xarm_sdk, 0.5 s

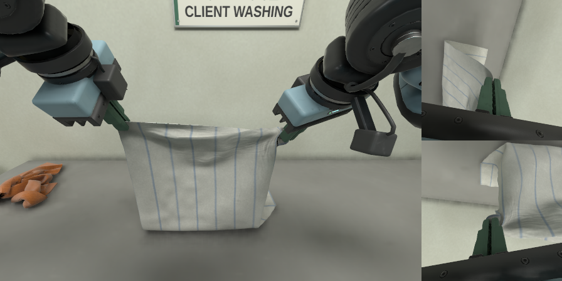R 542 -159 291, 63 0 -78, -27 94 -21, 2. L 531 167 320, 62 1 -78, 78 1 62, 2. Base. Head 0 24. Camera 246 0 411, 91 0 -41, 0 -100 0
right.set_servo_cartesian([541.9, -159.2, 290.9, -164.7, 36.3, -154.8])
right.set_gripper_position(19)
left.set_servo_cartesian([530.8, 167.1, 320.2, 141.4, 0.0, 90.6])
left.set_gripper_position(15)
base.move(0.0, 0.0, 0.0)
head.move(-0.1, 24.2)

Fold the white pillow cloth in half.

right.set_servo_cartesian([503.5, -159.3, 253.8, -168.0, 30.5, -156.5])
left.set_servo_cartesian([491.7, 167.1, 283.1, 147.9, 0.0, 90.7])
left.set_gripper_position(0)
base.move(-0.1, 0.0, 0.0)
